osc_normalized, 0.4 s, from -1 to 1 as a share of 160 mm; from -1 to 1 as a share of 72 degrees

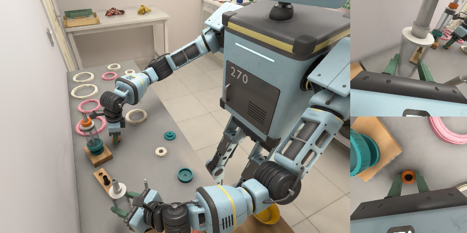R 583 -249 16, 11 -3 -99, -28 -96 0, 35. L 661 89 82, 51 -79 -35, -84 -54 0, 48. Base. Camera 667 440 699, -38 -66 -65, -86 50 0

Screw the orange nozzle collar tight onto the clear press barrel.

[-0.028, -0.032, 0.106, 0.000, 0.001, 0.010, 0.50, 0.007, 0.030, 0.146, 0.000, 0.000, 0.000, 0.25, 0.000, 0.000, 0.000]
